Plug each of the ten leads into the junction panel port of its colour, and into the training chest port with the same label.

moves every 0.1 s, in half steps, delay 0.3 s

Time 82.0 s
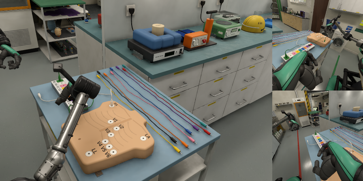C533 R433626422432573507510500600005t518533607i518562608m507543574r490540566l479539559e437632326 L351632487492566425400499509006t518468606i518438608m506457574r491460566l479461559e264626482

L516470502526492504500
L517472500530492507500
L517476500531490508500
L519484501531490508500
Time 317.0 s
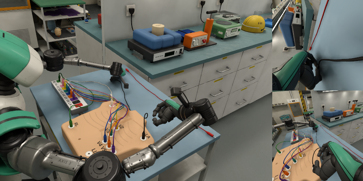C533 R521633406432573507510500600005t518533606i518561608m506544574r490540566l479539559e485623338 L473673546448573543436499424001t517464606i518441607m506455563r490458556l478458551e397629515

L494458479482510491500t500495497i501505498
R500502500 L491460473480510490500
L485460466476510490500
L480462459474510490500
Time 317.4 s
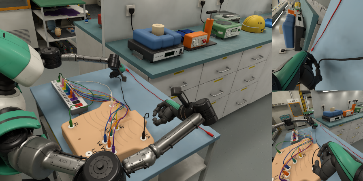C533 R521633406432573507510500600005t518533606i518561608m506544574r490540566l479539559e485622338 L473666544454580538431495427001t518465606i518442607m506455562r490457556l478458551e394626517

L474462452474512490500i501506497e462488519
L472462447472512489500t501493496
L472462444472512489500t501492496i501508496
L470464443470512488500t502490495i502509495
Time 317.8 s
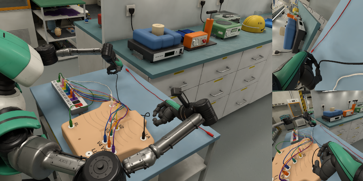C533 R521633406432573507510500599005t518533606i518561608m506544574r490540566l479539559e485622338 L471658536463589527425489434001t517465606i519442608m506455562r490457555l478458550e387624521

L470466443470514488500t502489494i502510495
L470466443470514488500t501488493i502511494
L470468443472512489500
L470472443472512489500t501487493i502512494e464504509
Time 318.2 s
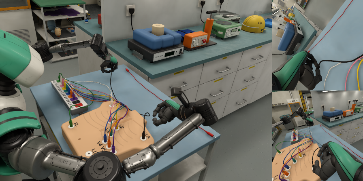C533 R521633406432573507510500599005t518533606i518561608m506544574r490540566l479539559e485623338 L465650523473596511418484445001t517465606i518442607m506455562r490457555l478458550e379623525

L468476442470514488500e460502509
L466478441470514488500e463510509
L466482441470514488500e465518508
L466484441470514488500e462516506
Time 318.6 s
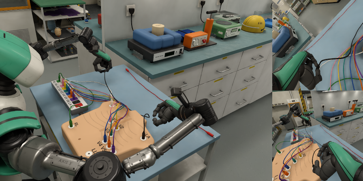C533 R521633406432573507510500599005t518533606i518561608m506544574r490540566l479539559e485623338 L459643510483598494412482457001t517465606i518442608m506455562r490457555l478458550e371625527

L466486441470512488500
L464488441470512488500
L463492440469514490500
L464494441470514488500
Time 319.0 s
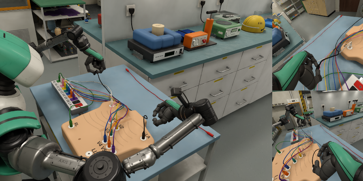C533 R521633406432573507510500600005t518533606i518561608m506544574r490540566l479539559e485622338 L451638495492596472406484472001t517465606i518442608m506455562r490457555l478458550e360628529

L463494442470514488500
L459496442472514489500
L453500446472512489500
L449512453472512489500
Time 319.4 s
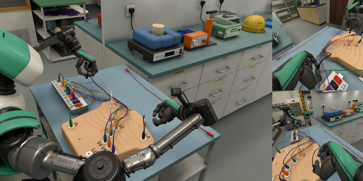C533 R521633406432573507510500599005t518533606i518561608m506544574r490540566l479539559e485622338 L445636483497589455402487482001t517465606i518442608m506455562r490457555l478458550e353631529

L459536469476512490500
L475558483479510492500
L489568495483508494500t502489494i502511494
L501568503487506494500t501493496i501507496
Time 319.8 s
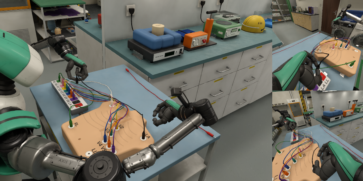C533 R521633406432573507510500599005t518533606i518561608m506544574r490540566l479539559e485622338 L434637470499578437400495495001t517465606i518442608m506455562r490457555l478458550e335634527

L508560506491504496500t501493497i501506497
L509546509495502497500t501492496i501507496
L506526505t502490495i502509495
Lt502491496
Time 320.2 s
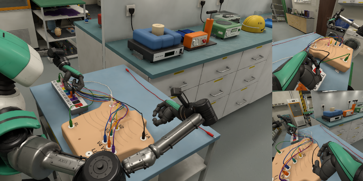C533 R521633406432573507510500599005t518533606i518561608m506544574r490540566l479539559e485622338 L432651468499570429400500501001t517465606i518442608m506455562r490457555l478458550e328635524

L500500500500500500500t501494497i501506497
hold
hold
L498502504496500498500
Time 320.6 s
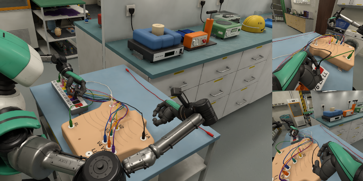C533 R521633406432573507510500599005t518533606i518561608m506544574r490540566l479539559e485622338 L434656469499569427400500501001t518465606i519442608m506455562r490457555l478458550e328636524

L497504507493500497500
L497508507
L498510504496500498500
L499508502t501492496i502508496
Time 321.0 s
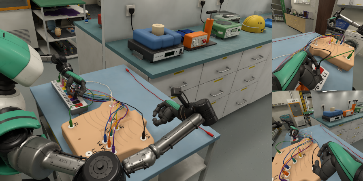C533 R521633406432573507510500599005t518533606i518561608m506544574r490540566l479539559e485622338 L433656470500567426400501501001t518465607i518442608m506455562r490457555l478458550e327636524

Lt501491495i502509495
Lt501489494i502510494
Lt501488494i501511494
Lt502486492i502513492
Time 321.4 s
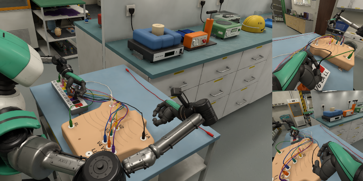C533 R521633406432573507510500599005t518533606i518561608m506544574r490540566l479539559e485622338 L433657471500566425400502502002t518465607i519442608m506454562r490457555l478458550e326636523

hold
L499500497499500502500
hold
L499502497501498503500
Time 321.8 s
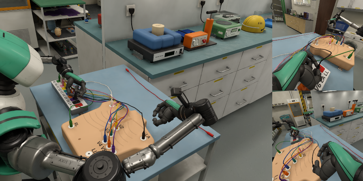C533 R521633406432573507510500599005t518533606i518561608m506544574r490540566l479539559e485622338 L433657471500566425400502502001t517465607i518442608m506454562r490457555l478458550e326636523

L499508497
L499512497500500500500
hold
L498504499
